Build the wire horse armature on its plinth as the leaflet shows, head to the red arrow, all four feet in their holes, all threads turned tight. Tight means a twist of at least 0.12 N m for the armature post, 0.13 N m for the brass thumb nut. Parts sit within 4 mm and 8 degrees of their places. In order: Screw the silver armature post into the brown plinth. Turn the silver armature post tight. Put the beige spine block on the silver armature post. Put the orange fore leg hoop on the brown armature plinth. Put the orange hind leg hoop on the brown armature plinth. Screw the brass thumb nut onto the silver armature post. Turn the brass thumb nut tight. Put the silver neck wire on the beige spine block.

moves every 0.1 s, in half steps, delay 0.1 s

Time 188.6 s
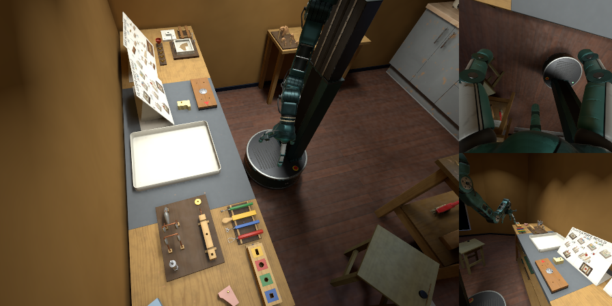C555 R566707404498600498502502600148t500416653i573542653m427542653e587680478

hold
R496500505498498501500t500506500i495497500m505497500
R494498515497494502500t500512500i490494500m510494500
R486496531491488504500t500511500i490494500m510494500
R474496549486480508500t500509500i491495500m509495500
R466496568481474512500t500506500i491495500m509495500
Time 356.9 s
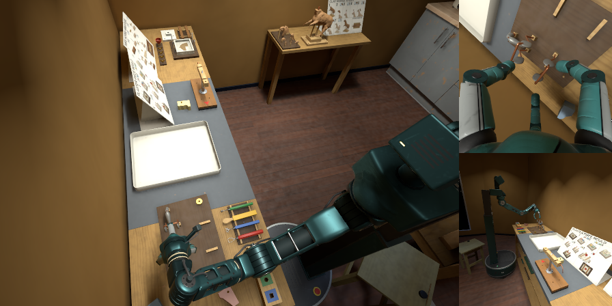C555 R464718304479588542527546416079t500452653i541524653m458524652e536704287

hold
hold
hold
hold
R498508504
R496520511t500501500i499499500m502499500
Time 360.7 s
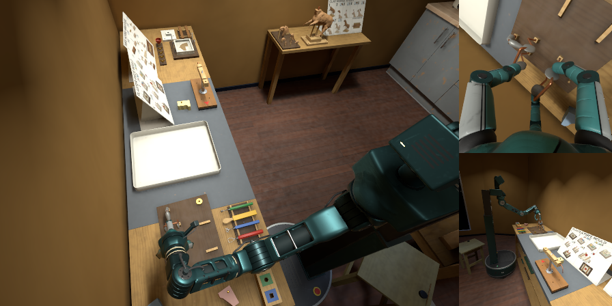C555 R461722309479588542527547416063t500463652i536521653m465520653e535705290

R500486500i489494497
R500492500i489493497m511494497
hold
Ri488493497m512493497
R500500500i487493496
Rm513493496
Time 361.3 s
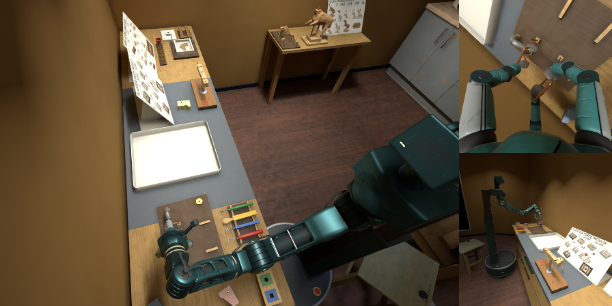C555 R461719309479588542527547416062t500463652i535520653m465520653e534704290

Ri487492496m513492496
Ri486492496m514492496
hold
R500498500m515491496
R500490500i485491495e500490500
R500474500m516491495e500474500
R500458500i484491495e500462500
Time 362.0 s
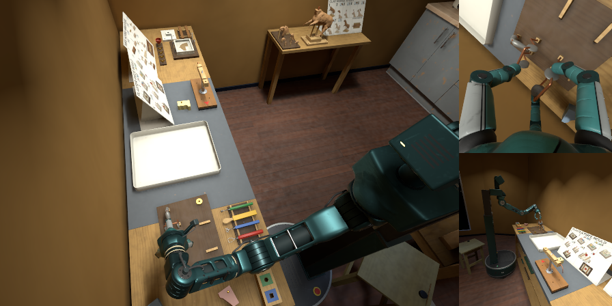C555 R461719309479588542527547416062t500463652i535520653m465520653e534703290

R502450499m517490494e497456500
R502454499i484491495e500458500
R500458500i483490495m518490494e500460500
R500464500e501464502
R500474500m519489494e504468502
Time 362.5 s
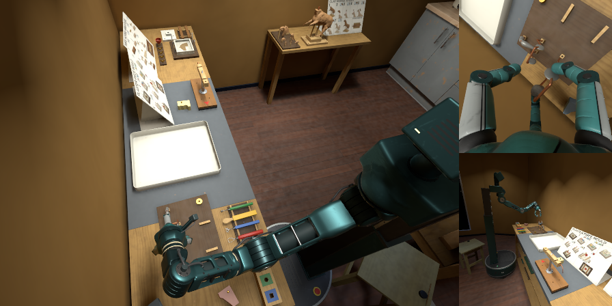C555 R461706309479588542527547416062t500463652i534520653m465520653e534691290

Ri482490495e504484502
hold
Ri482489494m520488493
Ri481489494
Rm521488493
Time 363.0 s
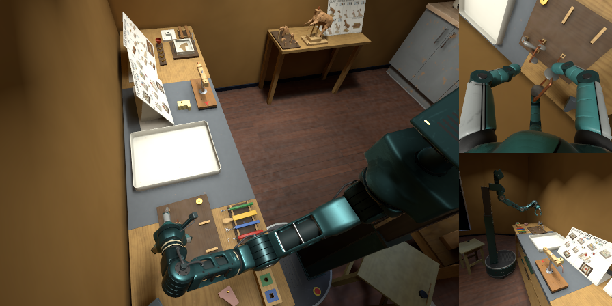C555 R461703309479588542527547416062t500463652i534520653m465520653e535687290

hold
R500500503497502502500i492495498m509495498
R492502509493504508500t500504499m508495498
R483506518485510516500t500509498i487492496m513493496
R473510530475518526500t500513496i481489494m519489494
R466514541465524534500
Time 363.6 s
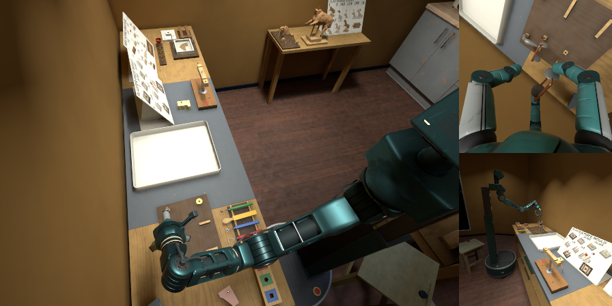C555 R459704310475589538520543412060t500466651i535520653m465520653e534688292

R462510549462528539500i481489494
R464504552461532542500t500501500i482490494m518490494
R466500555461534542500t500489504i496497500m505497500
R469496558461534542500i495497500m506497500
R474492562463536540500i494496500m507496500
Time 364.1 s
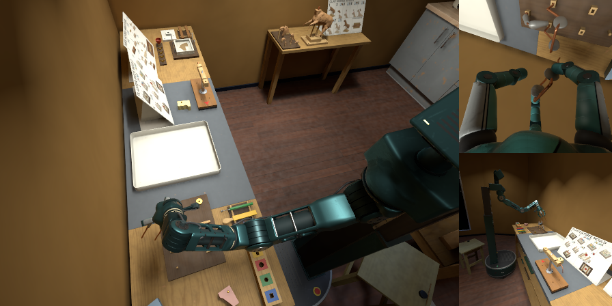C555 R449706321453586518487514402053t500475649i534520652m465520653e532690305

R478488567462536539500i492496499m508495499
R483484570462538539500i491495498m509495498
R488482574463540538500i490494498m510494498
R492480576463540538500i489494498m510494497
R497478580465540536500i488493497m511494497
